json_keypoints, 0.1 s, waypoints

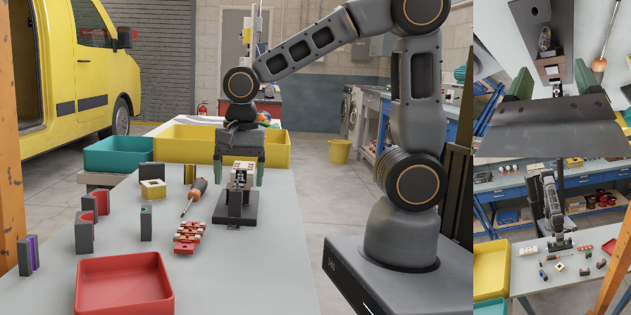R 382 -84 68, 0 0 -100, 97 -25 -1, 72. Base. Camera 535 723 298, -17 -96 -22, -98 17 4
{"arm": {"points": [383.0, -84.5, 188.2, 337.8, -72.7, 68.5, 427.0, -95.5, 67.9]}, "base": [0.0, 0.0, 0.000]}

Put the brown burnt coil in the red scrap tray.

{"arm": {"points": [383.8, -85.8, 155.6, 338.0, -73.5, 36.2, 427.2, -96.3, 35.1]}}
